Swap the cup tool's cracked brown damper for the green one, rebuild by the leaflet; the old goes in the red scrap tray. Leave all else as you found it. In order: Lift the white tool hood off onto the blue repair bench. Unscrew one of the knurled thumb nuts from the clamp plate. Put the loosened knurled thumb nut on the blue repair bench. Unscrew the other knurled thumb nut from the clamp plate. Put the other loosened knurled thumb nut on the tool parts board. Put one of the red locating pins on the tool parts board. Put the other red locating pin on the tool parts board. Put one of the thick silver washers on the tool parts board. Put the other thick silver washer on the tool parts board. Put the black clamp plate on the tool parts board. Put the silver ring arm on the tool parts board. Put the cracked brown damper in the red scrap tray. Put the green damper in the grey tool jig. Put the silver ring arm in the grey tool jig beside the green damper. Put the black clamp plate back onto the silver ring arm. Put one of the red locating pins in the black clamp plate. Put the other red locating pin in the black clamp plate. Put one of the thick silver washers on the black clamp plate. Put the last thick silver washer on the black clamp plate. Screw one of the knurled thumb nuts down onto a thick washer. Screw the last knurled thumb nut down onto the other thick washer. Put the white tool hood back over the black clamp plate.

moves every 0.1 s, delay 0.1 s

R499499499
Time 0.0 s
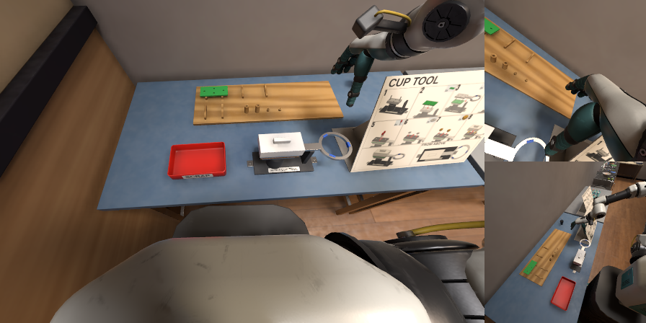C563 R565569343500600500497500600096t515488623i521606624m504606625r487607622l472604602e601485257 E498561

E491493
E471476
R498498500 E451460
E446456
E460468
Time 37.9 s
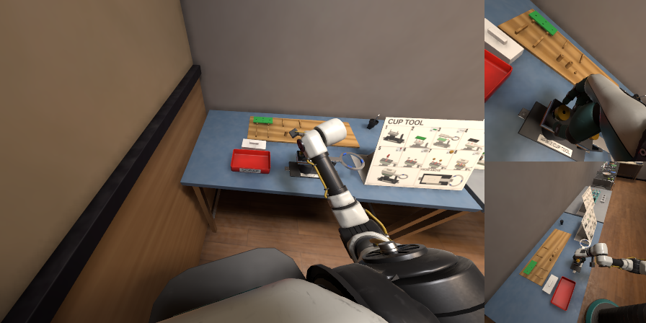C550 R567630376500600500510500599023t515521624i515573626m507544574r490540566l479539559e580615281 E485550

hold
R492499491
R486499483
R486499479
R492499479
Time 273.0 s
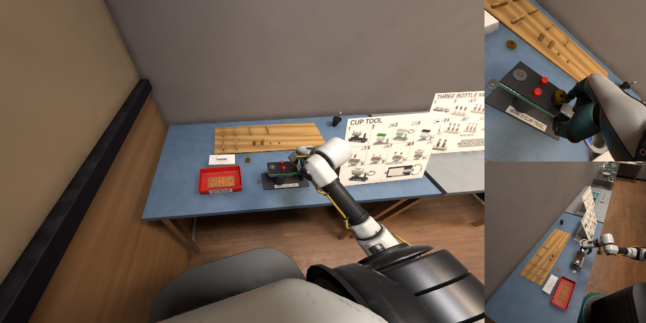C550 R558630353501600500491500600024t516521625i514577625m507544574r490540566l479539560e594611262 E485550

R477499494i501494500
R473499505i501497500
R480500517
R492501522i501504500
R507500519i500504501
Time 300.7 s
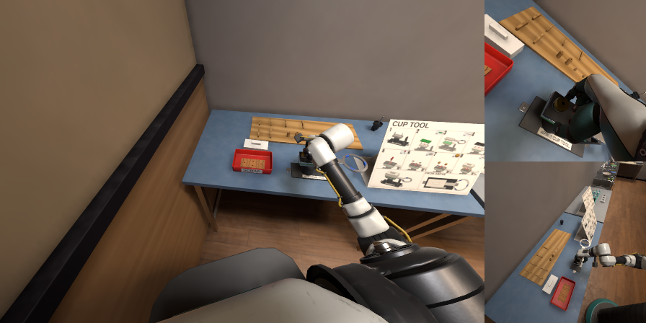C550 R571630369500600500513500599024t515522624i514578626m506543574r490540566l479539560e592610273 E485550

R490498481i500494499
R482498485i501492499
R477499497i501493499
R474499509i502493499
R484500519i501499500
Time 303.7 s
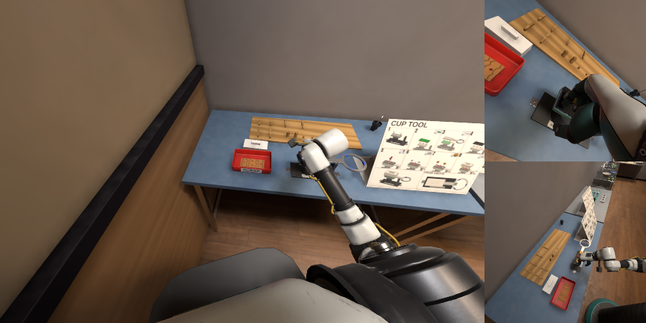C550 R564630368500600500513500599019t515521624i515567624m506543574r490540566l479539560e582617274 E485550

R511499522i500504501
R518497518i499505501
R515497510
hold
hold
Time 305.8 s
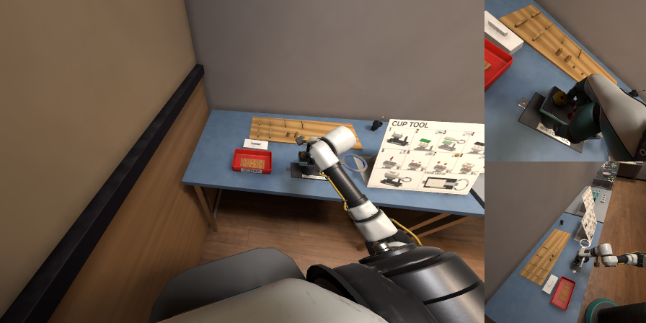C550 R571631367500600500513500599025t515521624i513580626m506543574r490540566l479539560e593610270 E485550

R475499496i503489499
R473498509i502491499
R482499520i501498500
R497500523i500502501
R510500516i500504501
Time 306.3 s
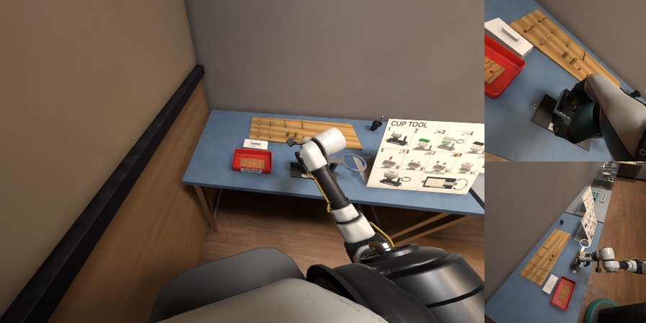C550 R564631369500600500513500599019t515521624i516568624m506543574r490540566l479539560e581617276 E485550

R518499507
R519498498i498504500
R516499490i498501500
R508499483
R501499480i499495500
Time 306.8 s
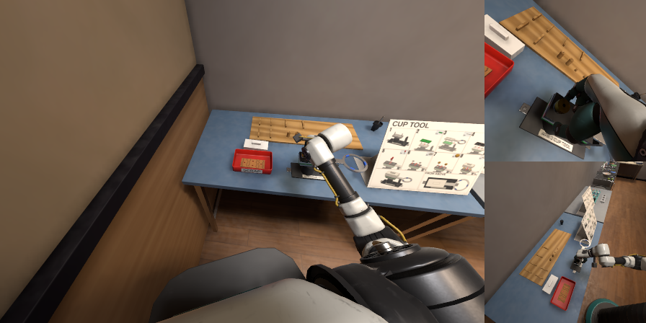C550 R571631370500600500512500599024t515522624i515577626m506543574r490540566l479539560e591611273 E485550

R491498481i500493499
R482498485i501491499
R475499496i502490499
R473499509i502491499
R481499519
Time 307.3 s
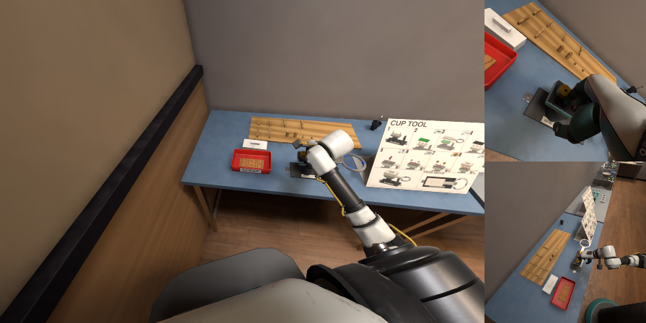C550 R565631365500600500514500599019t515521624i515567624m506543574r490540566l479539560e583616272 E485550

R495500523i500503500
R510500517i500505501
R518499508i500505501
R519498497i499505501
R517498489i498502500
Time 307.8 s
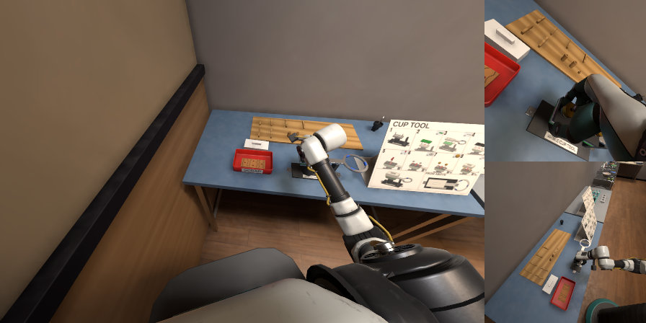C550 R568631372500600500512500599022t515521624i517573626m506543574r490540566l479539560e587613275 E485550

R509498483
R502498481i499496500
R501498483i500495500
R504498490i501494500
R505498507i501494499
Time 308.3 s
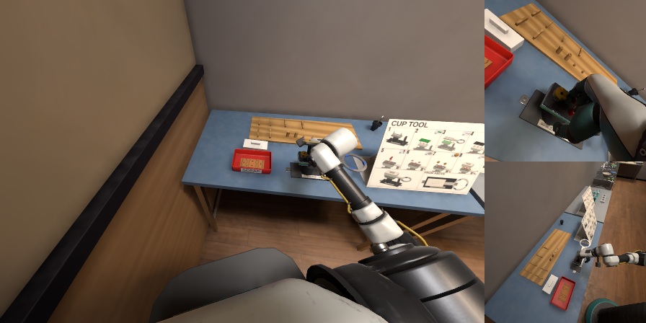C550 R572631365500600500513500599022t515521624i514574626m506543574r490540566l479539560e598606269 E485550

R502499522i500498499
R491499527i500501500
R481498522500499500500
R482497513500493500500
R491497504500487499500
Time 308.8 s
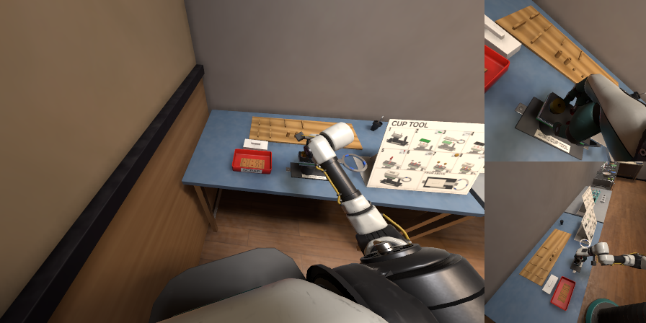C550 R569631375499600500509500600021t515521624i515572625m506543574r490540566l479539560e585613278 E485550

R498498499501483499500
R500499498501482500500
R499499498500482501500
R498498499500481501500
R498498500500470500500
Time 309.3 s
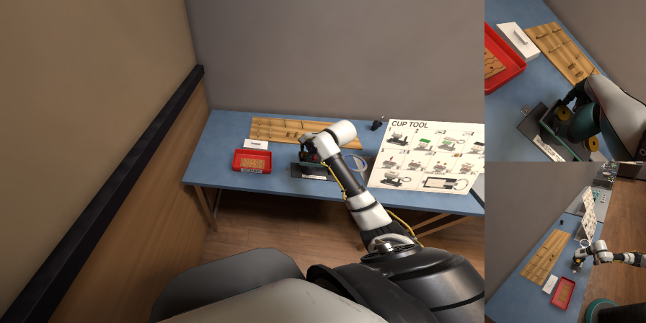C550 R568631375500600500482500598021t515521624i515572625m506543574r490540566l479539560e594607278 E485550

R499499500500458500500
R500498499500452500500
R500498499500451501500
R499498499500451501500
R498498500500450501500
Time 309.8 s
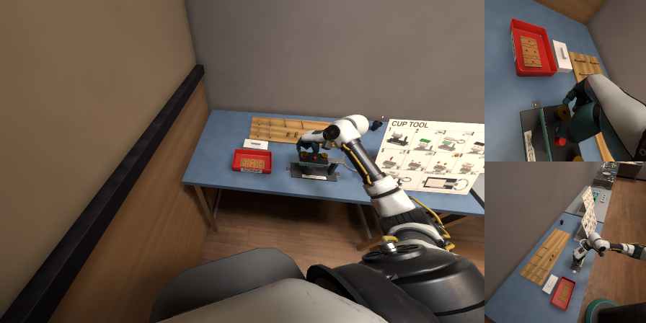C550 R568631375501600500420501561021t515521624i515572625m506543574r490540566l479539560e597598286 E485550

R498498500500461501500
R498498499500479501500
R499498498
hold
hold
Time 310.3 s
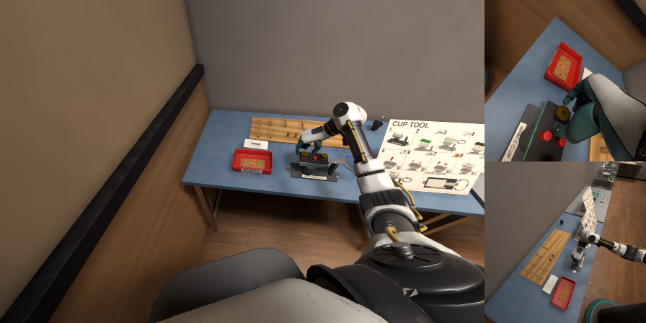C550 R568631374499600500402499521021t515521624i515572625m506543574r490540566l479539560e591597294 E485550

hold
Rt500501500i500499500
Rt500510500i500495500
hold
Rt500504500i500495500
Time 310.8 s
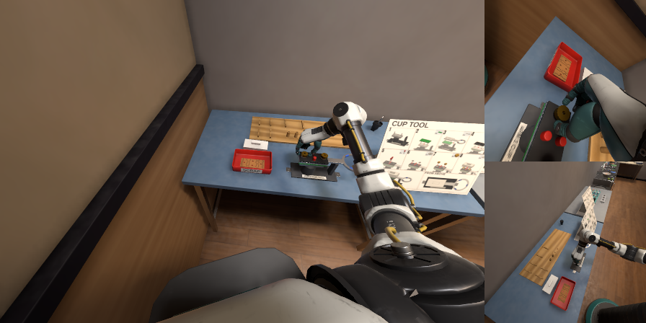C550 R568631375499600500402500521015t515526625i515569625m506543574r490540566l479539560e590597295 E485550

Rt500498500i500495500
Rt500501500i500499500
Rt501510498i501493498m500500499r500500499l500500499
Rt502518495i502486495m500500497r500500497l500500497
Rt502522493i503482494l501500497
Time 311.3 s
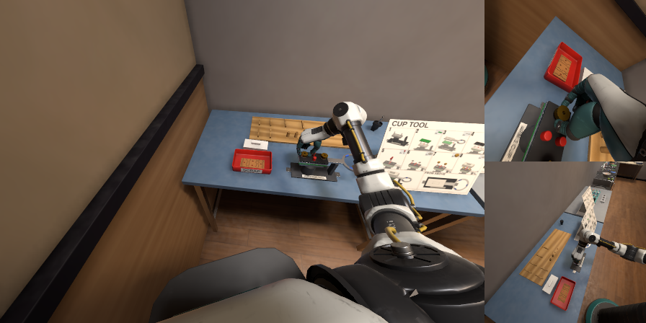C550 R568631375499600500402499521011t515528624i516564625m506543572r490540564l479539558e590597295 E485550

R499498499500505499500m500500497r500500497
R499498499500513499500m500500497r500500497l501501498
R499498499500518499500i502482494m500500497l500500498
R499498499501518500500t504520494m500500497r500500497l500500498
R498498499501517500500m500500497l500500498
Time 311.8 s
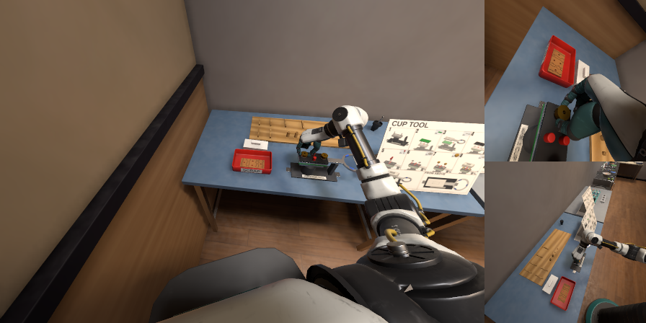C550 R568631375500600500409500541011t513528624i516564625m507544568r490540560l479539555e594598290 E485550

R499498499500517500500m500500497r500501497l500501498
R499498500500518500500
R499498500500519500500t506521494i502483494m500500497r500501498l500501498
R498498499501517500500
R499498499501513500500
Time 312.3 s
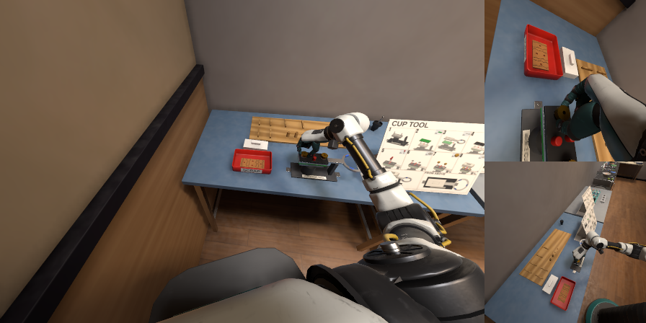C550 R568631375500600500426500568010t512528624i515564625m507544563r490541557l478541551e599598283 E485550

R499498500500510500500t508521493m500502499r499501499l500501499
R499498500500509500500
R498498500500509500500
R499498499500508500500
R498498499500509500500
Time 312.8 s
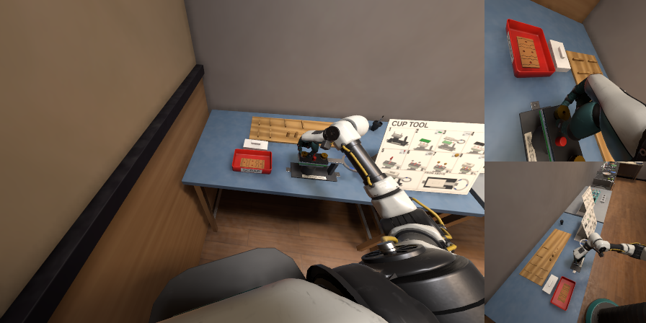C550 R568631375500600500436500577011t512528624i515564625m507545562r490542556l478542551e600599281 E485550

R498498499500511499500
R498498500500513499500
R499498500500514500500
R499498500501514500500
R499498500501514500500
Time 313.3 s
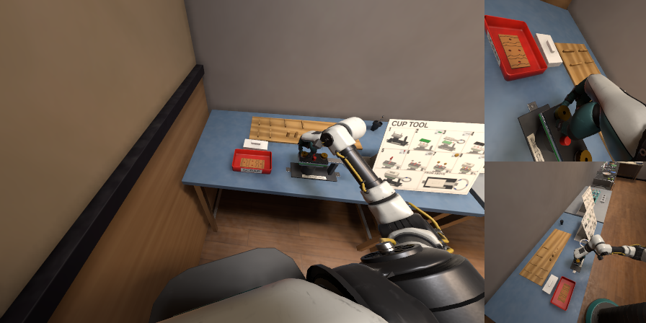C550 R568631375500600500456500590011t512528624i515563625m507545562r490542556l478542551e599601278 E485550

R499499499500496500500t509521494i502484495r500501500
R499499499499490500500
R499498500
hold
hold
